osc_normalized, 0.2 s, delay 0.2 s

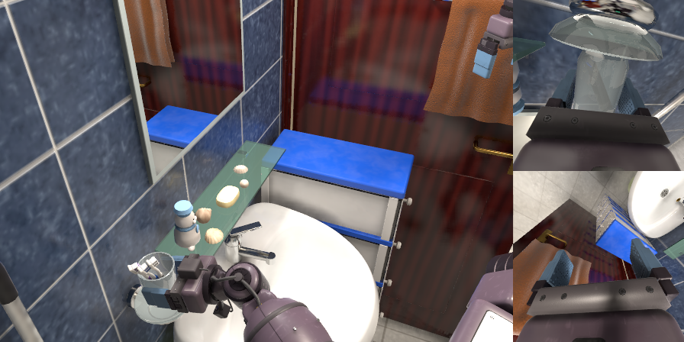R 457 52 310, 0 0 -100, 0 100 0, 94. L 414 818 31, 59 79 -19, -80 60 0, 65. Camera -164 842 679, 75 -29 -59, -37 -93 -2

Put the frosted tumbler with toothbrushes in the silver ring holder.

[0.000, 0.000, 0.000, 0.000, 0.000, 0.000, -1.00, 0.006, -0.006, -0.060, 0.000, 0.000, 0.000, -0.18]
